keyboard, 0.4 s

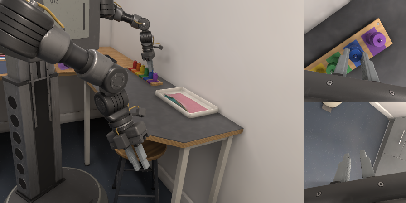R 15 473 623, 48 85 -22, 77 -53 -35, 21. L 41 488 1650, 25 96 -8, -29 0 -96, 25. Base. Camera 563, 4 40 92, 100 -10 0

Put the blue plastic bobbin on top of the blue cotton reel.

L> z11
